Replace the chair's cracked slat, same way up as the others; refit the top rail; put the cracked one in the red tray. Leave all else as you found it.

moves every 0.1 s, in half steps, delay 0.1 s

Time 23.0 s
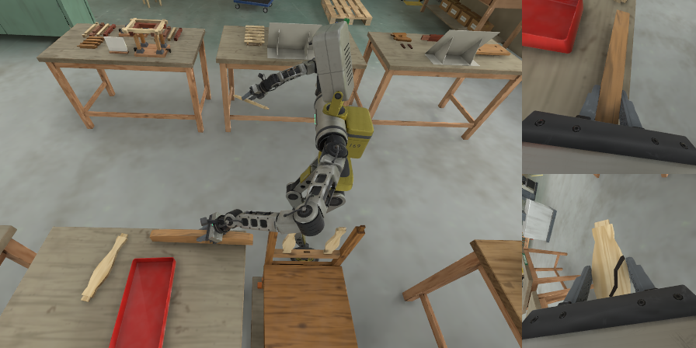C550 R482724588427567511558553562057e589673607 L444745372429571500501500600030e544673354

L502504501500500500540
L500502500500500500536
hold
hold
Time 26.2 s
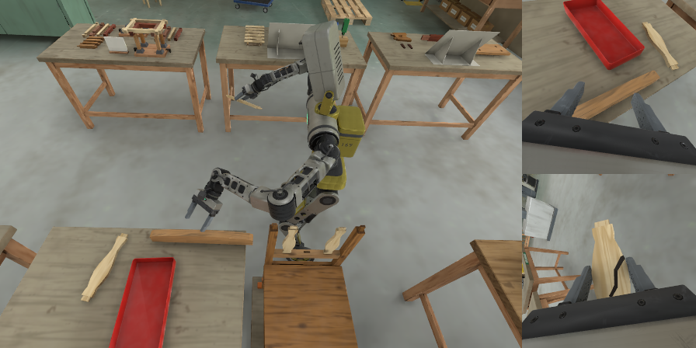C550 R466724586427567509556553563057e571673608 L439723372454566440422503562080e519666363

B553501515
B558501517
B563501518
B566501519
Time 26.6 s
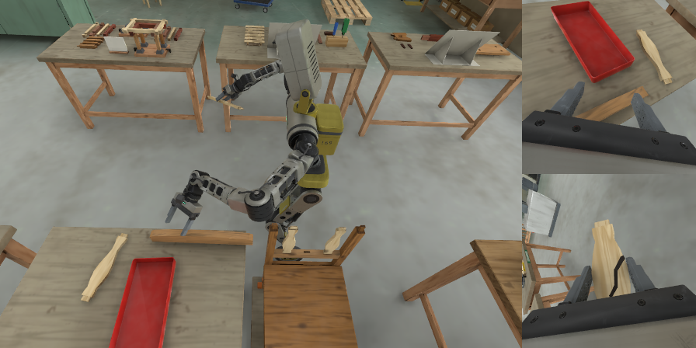C550 R435724582426567505553553566057e539673609 L419723366458566438419503558080e499666362

B568501519
B568501519
B567501519
B565501519
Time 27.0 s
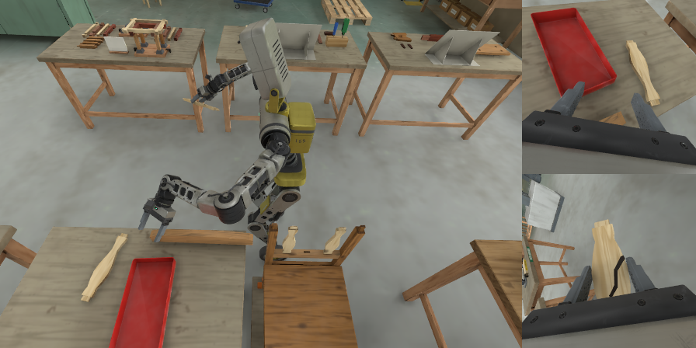C550 R399724574426568501549553569057e502673608 L396723358461566435415503553080e476666358

B563501518
B558501516
B552501515
B545501513
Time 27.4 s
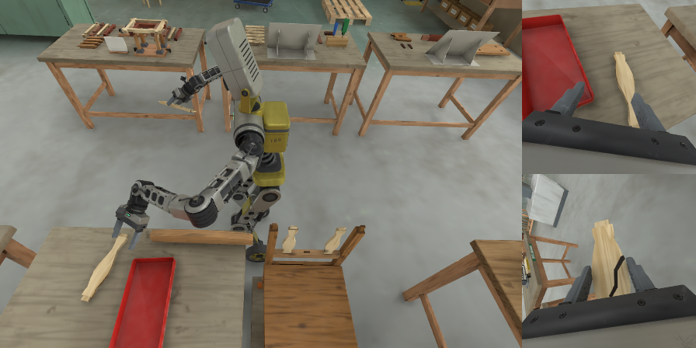C550 R368724566426568497546553572057e469673605 L376723350465566434413503549080e456666354

B538501511
B530500508
B521500506
B512500504
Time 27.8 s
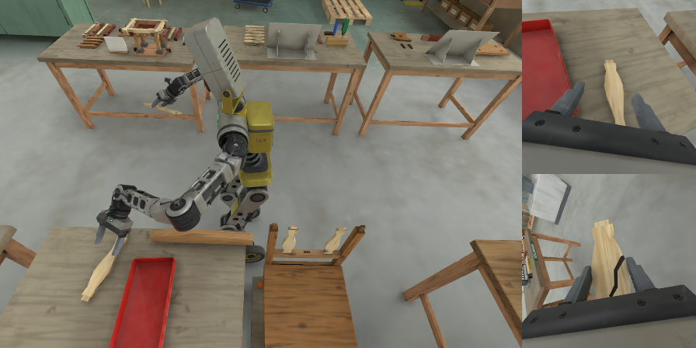C550 R352724561427568495544553573057e452673602 L365723345467566433411503546080e446666352

hold
hold
hold
hold
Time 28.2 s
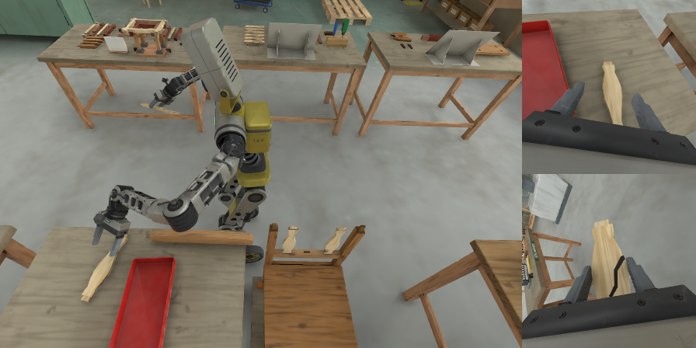C550 R351724561426567494543553573057e451673602 L365723345467566432411503546080e446666352

hold
L488516497502490499500
L475534493504480499500
L465546492506474500500
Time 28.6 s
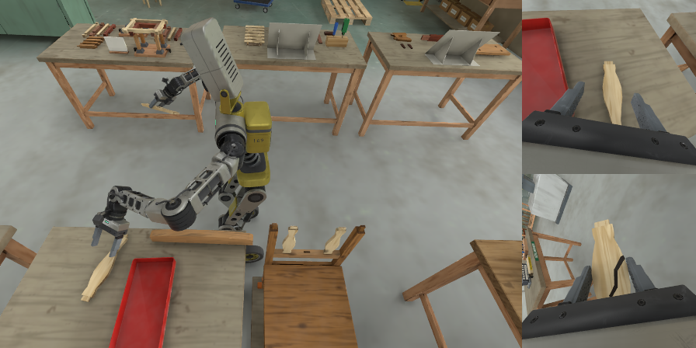C550 R351724561426568495543553573057e451673602 L363727344472567431408503539080e440668354

L463548492508470500500
L471540492506472502500
L481528495504480501500
L490514497502490501500
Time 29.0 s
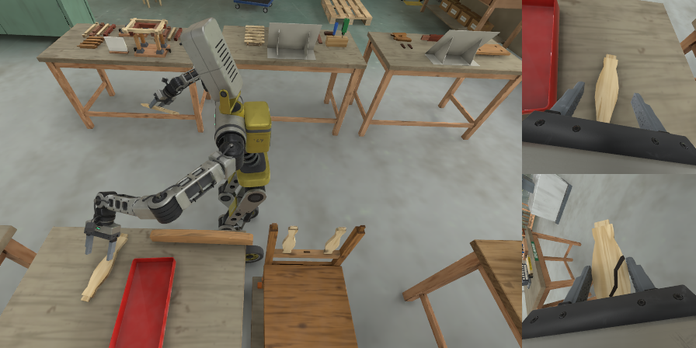C550 R351724561426568495543553573057e451673602 L356735343486570430402501521080e429672362

L496504499
hold
hold
L497520489
L496538476
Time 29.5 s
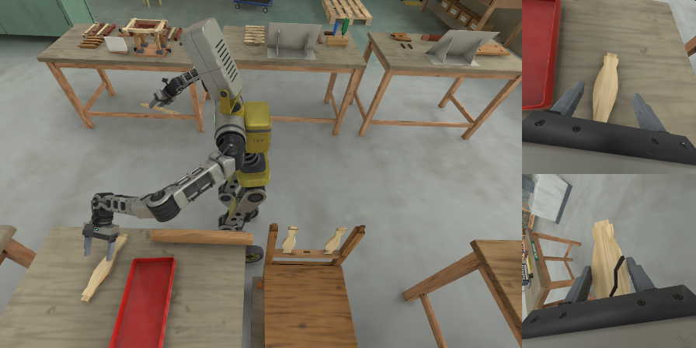C550 R351724561426568494543553573057e451673602 L355736342487570430402501519080e428674363

L496548470
L496548470
L496542476
L497534482
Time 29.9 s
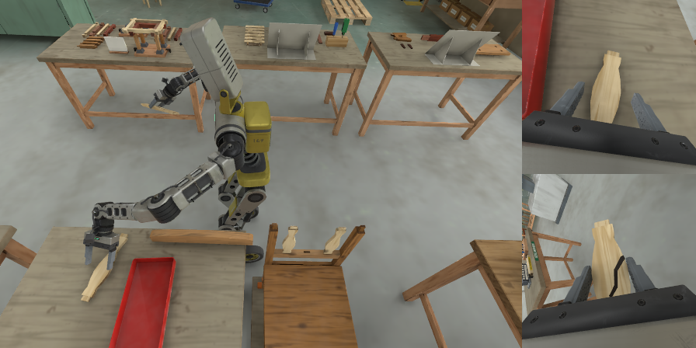C550 R351724560426568494543553573057e451673602 L354747336487570430402501519080e427679365

L498530485
L499526487
L498516493
hold
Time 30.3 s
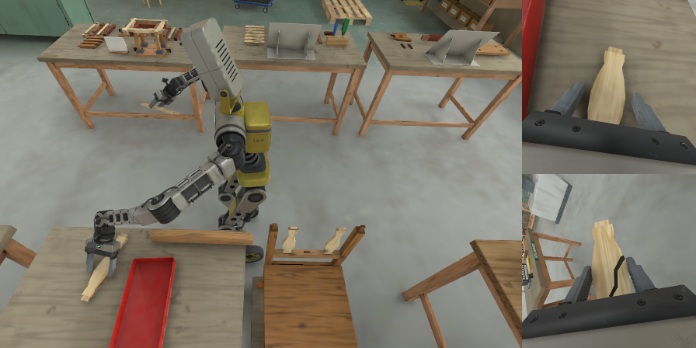C550 R351724560426568495543553573057e451673602 L354753333487570430402501519080e426683366

hold
hold
hold
hold
L500500500500500500460
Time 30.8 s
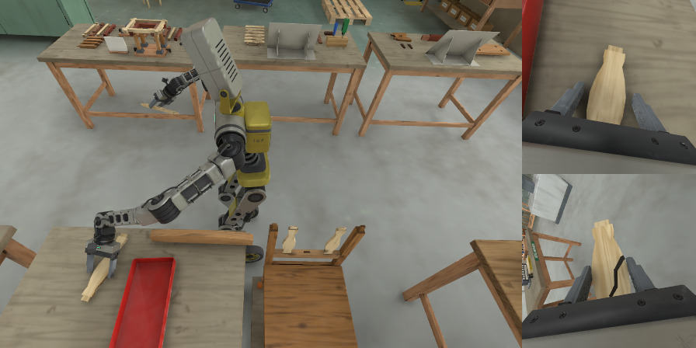C550 R351724561426568495543553573057e451673602 L354753333487570430402501520080e426683366

L500500500500500500460
L500500500500500500460
L500500500500500500490
L500500500500500500490
L500500500500500500490
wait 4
L500478500
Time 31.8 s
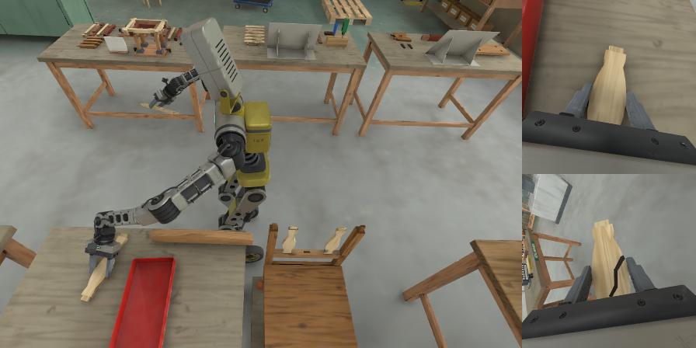C550 R351724560426568494543553573057e451673602 L354753333487570430402501519057e426683366

L500454500e508472488
L499444502501500502500e508464486
L501448504503498505500
L496456522510494515500
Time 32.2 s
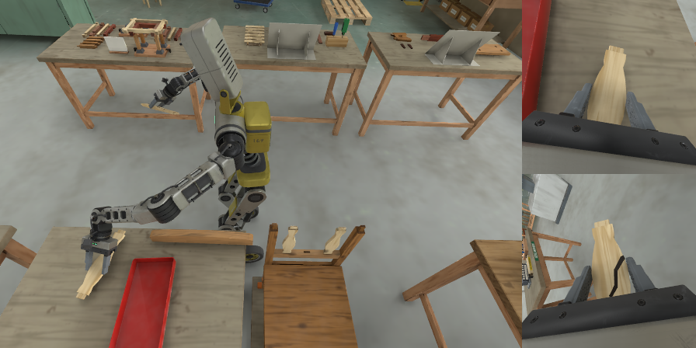C550 R351724560426568494543553573057e451673602 L354743333485571431402499519057e428676363

L494462546516492525500
L490460574522490535500
L487456592526490542500
L487454600527490545500
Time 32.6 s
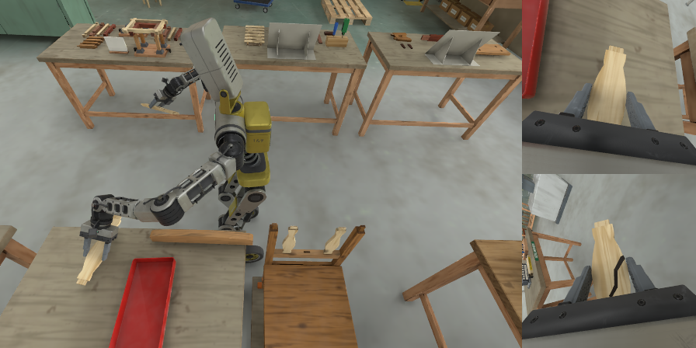C550 R351724561426568494543553573057e451673602 L352734348471575441405472510057e433672359

L489454603529490545500e520486489
L489452603530488543500
L488452605532488542500
L489452603532490542500
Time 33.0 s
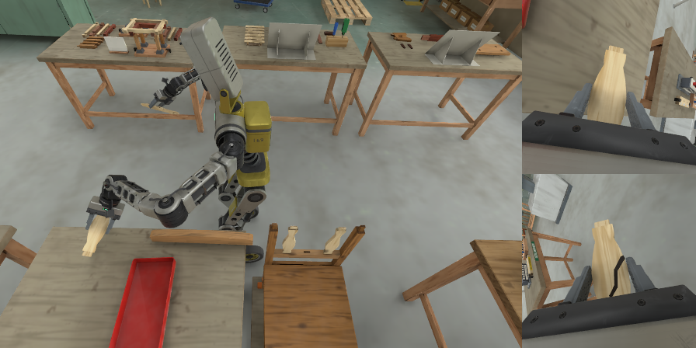C550 R351724561426568495543553573057e451672602 L350723371451574455419441492057e436670357

L490452599535490541500
L491454593535492539500
L491458587532494534500e490500506
L493466571526494526500e487498509
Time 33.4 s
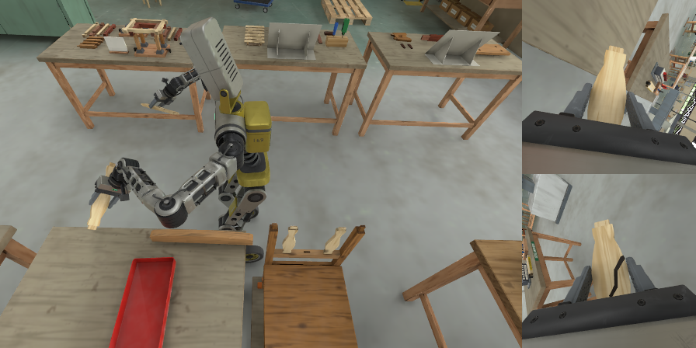C550 R351724560426568495543553573057e451673602 L348713392433567469440426470057e435671357

L494472552520496518500e488500507
L497486526512498509500e495500503
L500496508
hold
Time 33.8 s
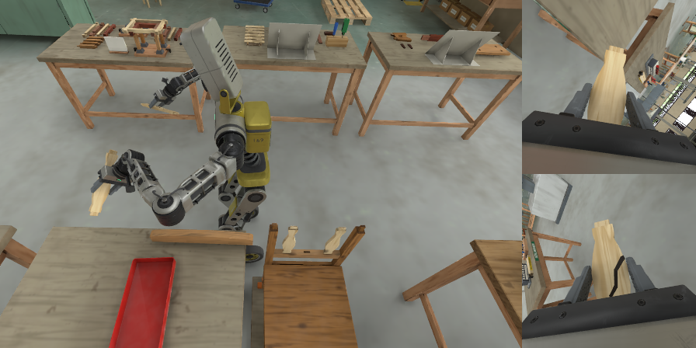C550 R351724560426567495543553573057e451673602 L347709399428564474447424462057e434671358

hold
B499500501
B499500506
B500500513
B500500520
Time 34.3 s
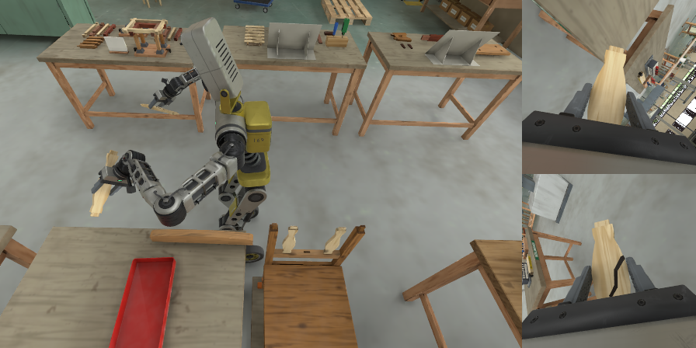C550 R349724558427567493542553574057e448673602 L349709396428564473448424461057e436671357

L501500498 B499500527
R501498498 B499500533
R501498498 B499500539
B499500545
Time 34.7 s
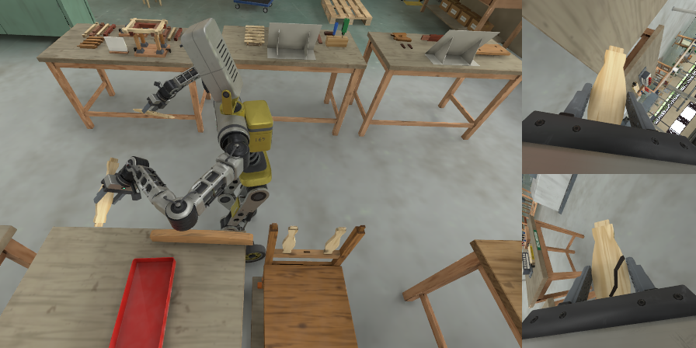C550 R342724544428568486534553577057e436673597 L358709383431564466452424456057e449671353

L501500498 B499500551
B499500556
B498500561
R499500498 B498500566
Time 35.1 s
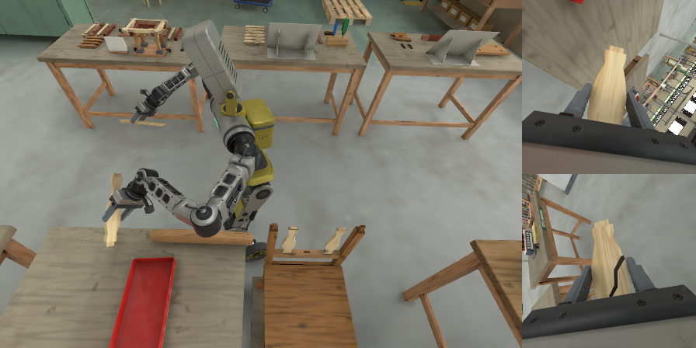C550 R333724519431568474521553582057e417673588 L376709363438564455460424448057e471671349

B498500570
B499500573
B498500576
L502500499 B498500578
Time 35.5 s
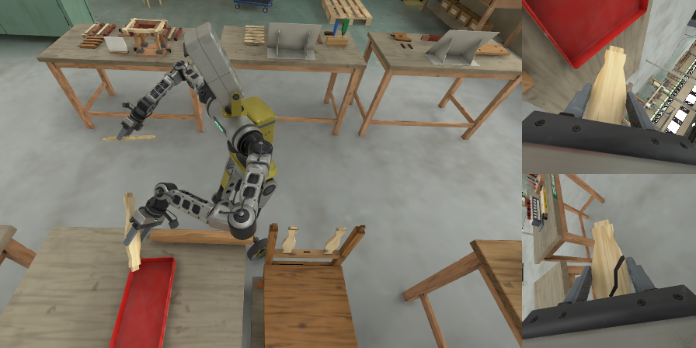C550 R328724484439568459502553585057e394673570 L404709342450564442472424441057e500671349

R502498501 B498499580
B498499582
B498500583
B498500583
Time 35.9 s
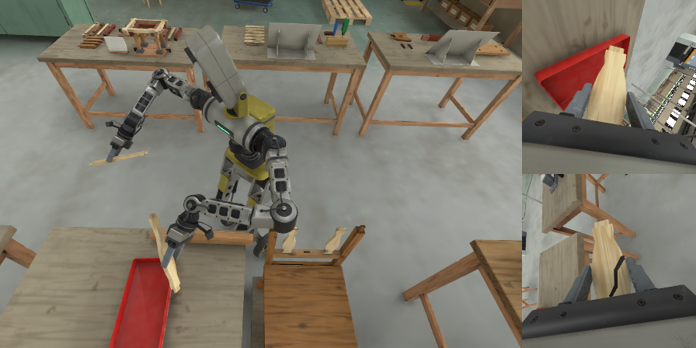C550 R331724446451568445481553583057e374673545 L441709327466564431488424436057e532671358

B498500583
B498500583
B498500581
B498500579
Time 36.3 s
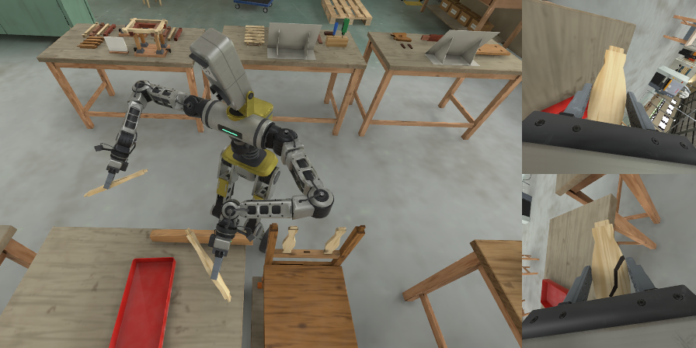C550 R344724408466568435461553575057e361673515 L481709321484564425505424435057e561671374

B498500576
B498500573
B499500570
B499500566
